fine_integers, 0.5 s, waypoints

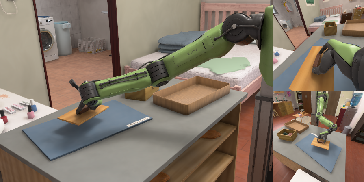R 301 -754 96, 5 -67 -74, -100 -7 0, 38, tips 15 11 124, 15 82 125, 6 45 63, -10 43 56. Base. Camera 1072 161 608, -73 -58 -35, -61 79 -5
30054,-75365,9646,18663,-17367,7224,3812,1471,1065,12436,1495,8205,12541,625,4549,6255,-1046,4269,5620,0,0,0

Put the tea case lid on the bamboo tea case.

39454,-69187,14836,22413,-13575,8970,2300,1592,2380,12324,1593,6888,12430,626,4557,6256,-1043,4194,5689,0,0,3
